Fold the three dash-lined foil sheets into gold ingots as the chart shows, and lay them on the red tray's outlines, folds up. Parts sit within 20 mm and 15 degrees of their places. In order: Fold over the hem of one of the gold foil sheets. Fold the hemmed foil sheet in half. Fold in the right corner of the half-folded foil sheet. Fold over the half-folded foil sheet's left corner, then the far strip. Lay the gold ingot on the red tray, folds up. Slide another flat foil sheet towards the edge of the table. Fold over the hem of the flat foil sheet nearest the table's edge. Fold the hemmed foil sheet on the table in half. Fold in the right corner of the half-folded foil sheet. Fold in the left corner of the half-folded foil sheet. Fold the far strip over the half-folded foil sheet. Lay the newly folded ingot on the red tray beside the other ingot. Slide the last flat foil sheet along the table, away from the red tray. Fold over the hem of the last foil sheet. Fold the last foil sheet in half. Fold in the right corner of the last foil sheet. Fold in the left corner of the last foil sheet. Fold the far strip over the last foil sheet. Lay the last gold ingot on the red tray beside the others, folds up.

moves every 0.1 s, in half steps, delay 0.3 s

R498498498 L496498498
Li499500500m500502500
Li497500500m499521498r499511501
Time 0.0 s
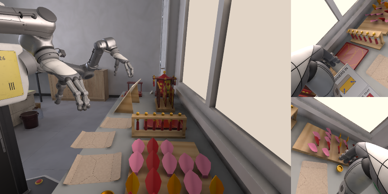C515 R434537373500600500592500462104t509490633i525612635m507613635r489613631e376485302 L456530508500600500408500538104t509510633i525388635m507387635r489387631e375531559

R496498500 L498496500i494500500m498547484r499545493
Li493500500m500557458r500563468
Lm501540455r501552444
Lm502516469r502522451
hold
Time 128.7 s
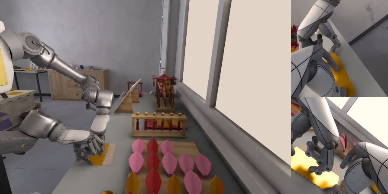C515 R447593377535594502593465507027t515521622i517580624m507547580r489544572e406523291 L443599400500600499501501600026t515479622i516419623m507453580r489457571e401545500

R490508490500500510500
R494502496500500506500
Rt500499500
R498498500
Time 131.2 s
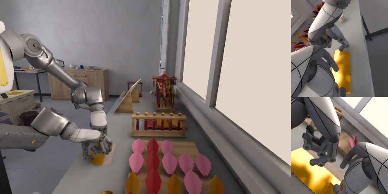C515 R452595380524597502594476525027t515521622i517580624m507547580r489544572e410515292 L443596404502600498450503587026t515479622i516419624m507453580r489457571e383556499

R472502501484444507500 L495498514500442498500
R474504505484444507500 L494502510500444496500
R476506511484444507500e517446527 L494508506500444496500
R479510517484444507500e520450543 L496512498500442498500
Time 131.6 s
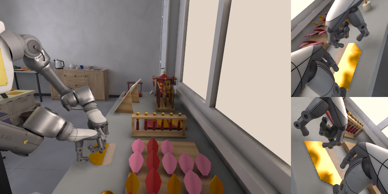C515 R446594379521598499576484563027t515521622i517580624m507547580r489544572e411502288 L442595407504600497420504559026t515479622i516419624m507453580r489457571e368568491

R487508519486452505500e518460547 L498512492500450498500
R491506516490464504500 L498508490502462498500
R494508510494478504500 L498504492502478500500
R494516504498490502500 L496502496502490500500
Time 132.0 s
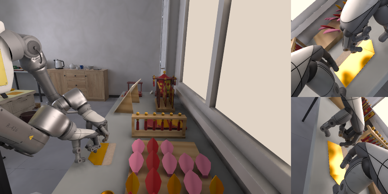C515 R442596381518598495545497589027t515521622i517580624m507547580r489544572e415492293 L442596409506600498403506521026t515479622i516419624m507453580r489457571e357578475

R498514500
R496506500500500500500
R496504498
hold
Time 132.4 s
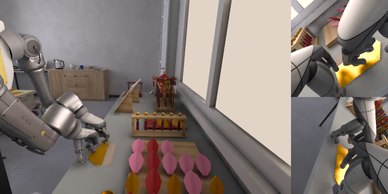C515 R440598383517598493528502596027t515521622i517580624m507547580r489544572e416489299 L442597408507600500400507503026t515479622i516419624m507453580r489457571e353581465

hold
L504506498500500502500
L508512498
L514510499500500502500
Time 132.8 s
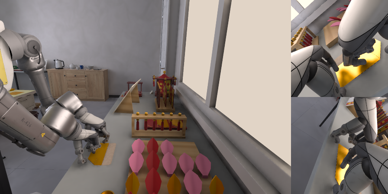C515 R441599383517598493528502596027t515521622i517580623m507547580r489544572e416490298 L441598408507600500400507502026t515479622i516419624m507453580r489457571e353581465

Ri500501502 L518502499
L514498501500500498500
L506494500500500496500
L502490500500500492500
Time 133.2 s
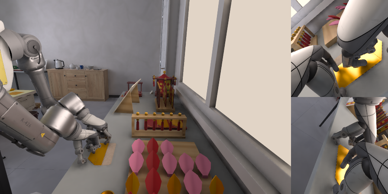C515 R440599383517598493528502596027t515521622i517580623m507547580r489544572e416490298 L444599408505600500400505502026t515479622i517420624m507453580r489457571e356581464

L498490498500502492500
L486494497
L476500499500500502500t500498500
L480500499
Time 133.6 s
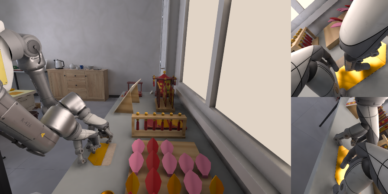C515 R441599383517598493528502596027t515521622i517580623m507547580r489544572e416490298 L445598408509600500400509503028t515480622i517419624m507453580r489457571e356581464

hold
Lt500501500
Ri500502501 L498500500
L498500500
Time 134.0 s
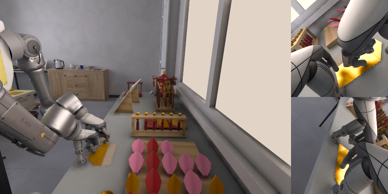C515 R440599383517598493528502596027t515521622i517580623m507547580r489544572e416490298 L442598407509600500400509503026t515478622i517419624m507453580r489457571e353581465

L502504500500502498500
L506506502500506496500
L512504503
L516500501
L512496499498500494500t500499500
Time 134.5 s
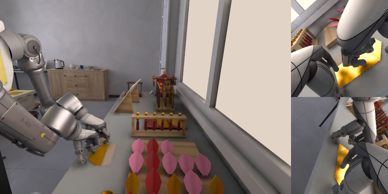C515 R440599383517598493528502596027t515521622i517580623m507547580r489544572e416490298 L443599408510600500401510505027t515479622i517419624m507453580r489457571e353580466

L506490498499500486500
L500486500499500480500
Ri500502502 L498486498499500478500
L498484496499500476500t500497500
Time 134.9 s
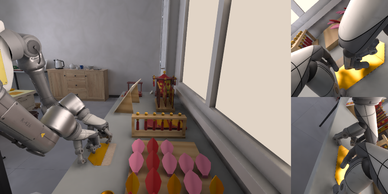C515 R441599383517598493528502596027t515521622i517580623m507547580r489544572e416490298 L446598408514599499401514505028t514481622i517419624m507453580r489457571e353580467

L498484494499500476500t501496500
L500484492499500482500
L502488492499500488500
L494494498498500498500
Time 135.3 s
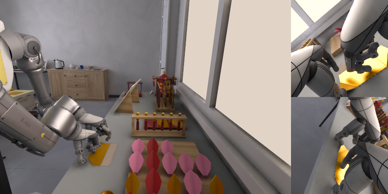C515 R441599383517598493528502596027t515521622i517580624m507547580r489544572e416490298 L446594407530595499405530505028t515480622i517419624m507453580r489457571e346580467

L484502503500500506500
L484506507502500510500t500501500e504500508
L488510509501500512500e510502508
Lt500502500e508502504
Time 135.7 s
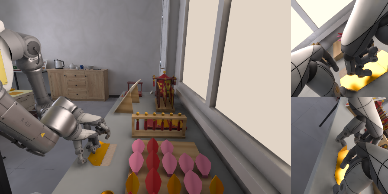C515 R441599383517598493528502596027t515521622i517580624m507547580r489544572e416490298 L445593407533594498406533505024t515477622i517419624m507453580r489457571e344580467

hold
Ri500503501
hold
L498500500
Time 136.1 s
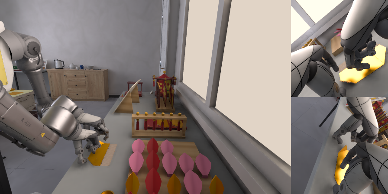C515 R441599383517598493528502596027t515521622i517580624m507547580r489544572e416490298 L443595408528596499404528505026t515479622i517419624m507453580r489457571e345580468

L504506500500504502500
L510512500500508504500
L514510497
L516502489
L523490481
